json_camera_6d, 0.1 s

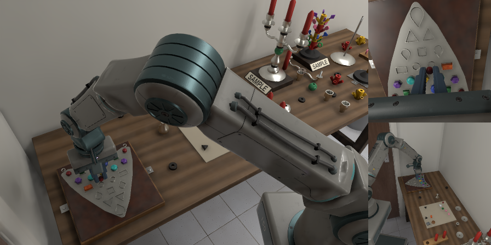R -233 149 798, -2 70 71, -87 34 -37, 13. Base. Camera 746, 2 -70 -71
{"arm": {"position": [-0.233, 0.149, 0.798], "rotation": [0.499, 0.624, -0.602, -0.866, 0.341, -0.365], "gripper": 0.013}, "base": [0.000, 0.000, 0.000]}

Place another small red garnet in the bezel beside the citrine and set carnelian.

{"arm": {"position": [-0.237, 0.156, 0.803], "rotation": [0.499, 0.625, -0.600, -0.866, 0.339, -0.367], "gripper": 0.000}, "base": [0.000, 0.000, 0.000]}
